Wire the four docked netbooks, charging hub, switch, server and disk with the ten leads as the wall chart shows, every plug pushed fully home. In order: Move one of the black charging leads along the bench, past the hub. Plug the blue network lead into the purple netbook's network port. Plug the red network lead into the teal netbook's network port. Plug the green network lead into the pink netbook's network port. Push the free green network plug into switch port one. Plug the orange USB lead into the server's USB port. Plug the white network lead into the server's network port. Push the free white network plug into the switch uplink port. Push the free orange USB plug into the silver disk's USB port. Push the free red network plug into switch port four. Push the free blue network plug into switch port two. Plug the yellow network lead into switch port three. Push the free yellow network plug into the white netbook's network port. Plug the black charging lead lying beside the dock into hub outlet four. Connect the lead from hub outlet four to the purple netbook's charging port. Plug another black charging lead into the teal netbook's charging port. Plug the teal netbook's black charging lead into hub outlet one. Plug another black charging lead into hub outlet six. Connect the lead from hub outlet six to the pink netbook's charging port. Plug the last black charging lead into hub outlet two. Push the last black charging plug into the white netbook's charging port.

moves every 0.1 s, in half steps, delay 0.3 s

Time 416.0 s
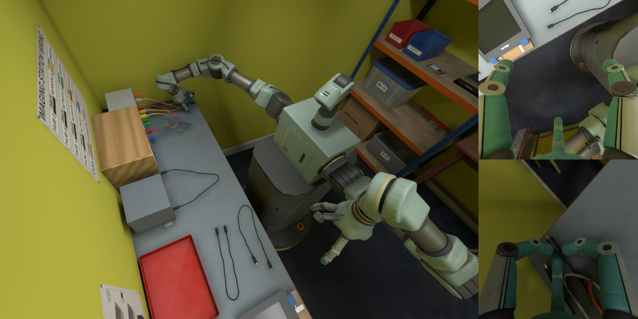C556 R450730502543584533433554449016t500484632i514506632m485507632e492663497 L580650292500600500452500587142t500582647i571459647m429459647e634628266

Ri498500500m505498500
Rt500502499i497500498m503500498
Rt500505498i494498496m505499496
hold
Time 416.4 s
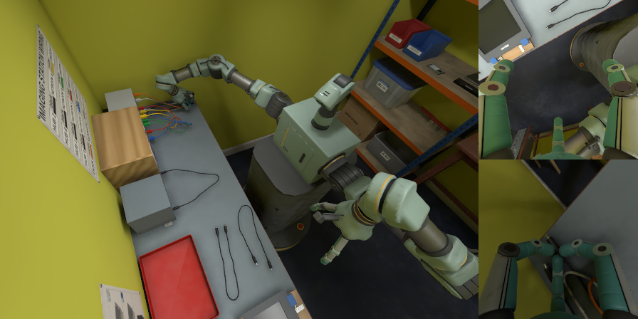C556 R450730502543584533433554449009t500484632i510504633m490504633e492663497 L580650292500600500452500587142t500582647i571459647m429459647e634628266

hold
hold
R504502504500500500500
hold
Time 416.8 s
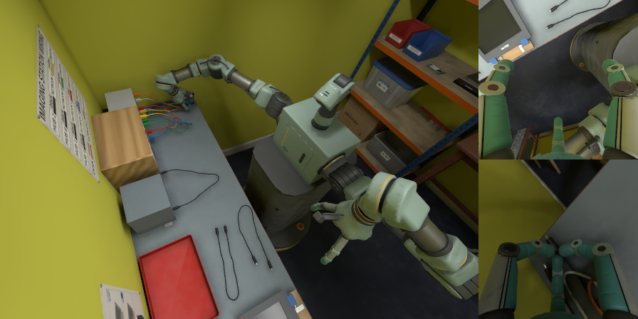C556 R451730502543584533433554449007t500486631i510504633m491504632e492663497 L580650292500600500452500587142t500582647i571459647m429459647e634628266

R504500504
R504498504
R504496504
R504492504
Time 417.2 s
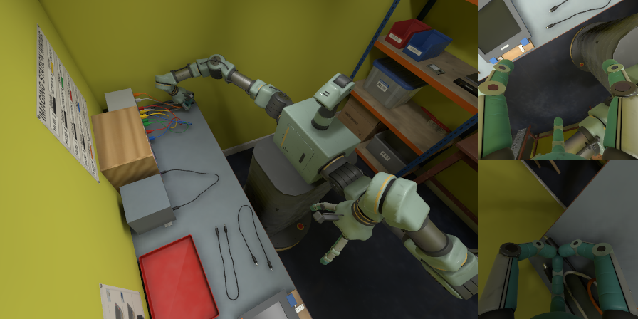C556 R451730502543584533433554449006t500488630i510504633m491504632e492663497 L580650292500600500452500587142t500582647i571459647m429459647e634628266

R504490502
R504484500m505498497
R504478500
R502470500
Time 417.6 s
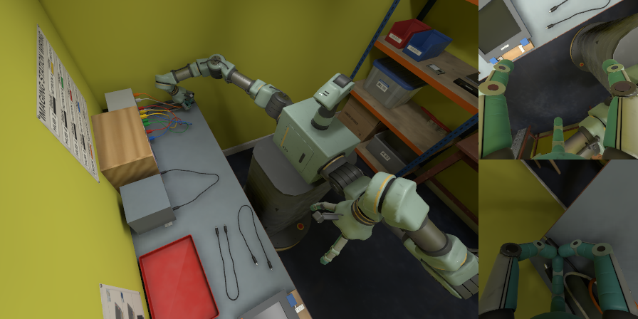C556 R451730502543584533433554449005t500489630i509504633m491504632e492663497 L580650292500600500452500587142t500582647i571459647m429459647e634628266

R502462500
R502458498
R502458498
R502466498
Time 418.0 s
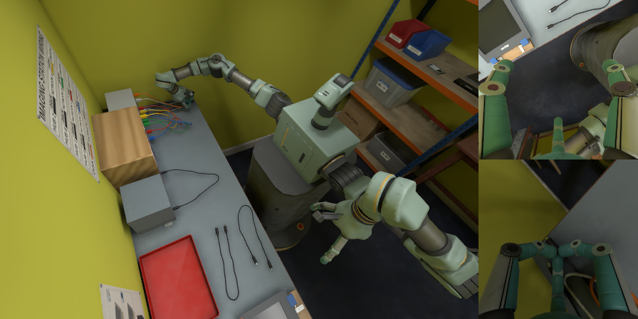C556 R451728503543584533433554449005t500489630i509504633m491504632e493662498 L580650292500600500452500587142t500582647i571459647m429459647e634628266

hold
hold
R502494500
hold
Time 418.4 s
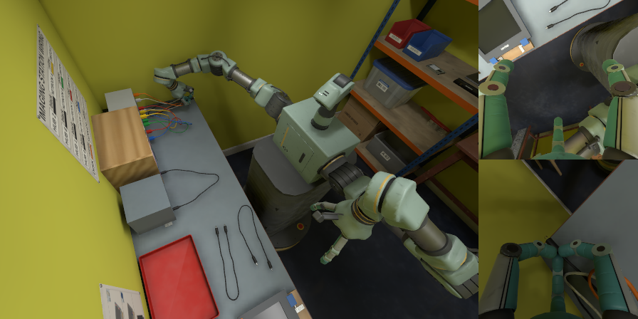C556 R451722503543584533433554449005t500489630i509504633m491504632e493659498 L580650292500600500452500587142t500582647i571459647m429459647e634628266

hold
hold
hold
hold
R517490489t500503499i492497495m507497495
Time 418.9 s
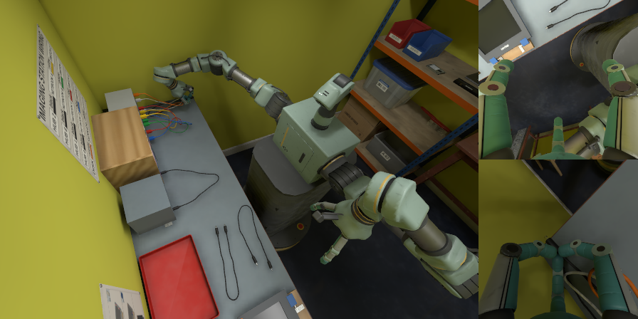C556 R451721503543584533433554449005t500489630i509504633m491504632e493658498 L580650292500600500452500587142t500582647i571459647m429459647e634628266

R534482478t500504498i490496493m509496493
R555470464498500502500
R572460451t500503499i490496493m510496493
R585450434498498504500
